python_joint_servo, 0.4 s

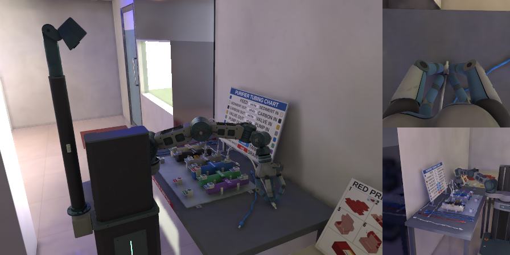R joints 83 31 66 40 41 57 162, -278 -624 37, -39 -1 -92, 63 72 -28, 22, tips 0 -21 158, 21 0 157, 0 21 157, -21 0 157. Torso joints 572. Base. Camera -1116 132 728, 87 -38 -32, -41 -91 -2
arm.servo_j([1.445, 0.545, 1.144, 0.700, 0.713, 0.998, 2.821])
arm.gripper.move(0.022)
arm.move_thumb(0.000, -0.021, 0.158)
arm.move_index(0.021, 0.000, 0.157)
arm.move_middle(0.000, 0.021, 0.157)
arm.move_ring(-0.021, 0.000, 0.157)
torso.move(0.572)
base.move(0.000, 0.000, 0.000)

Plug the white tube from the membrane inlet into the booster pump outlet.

arm.servo_j([1.421, 0.584, 1.175, 0.697, 0.671, 0.971, 2.852])
arm.move_thumb(0.000, -0.020, 0.158)
arm.move_index(0.020, 0.000, 0.157)
arm.move_ring(-0.022, 0.000, 0.157)
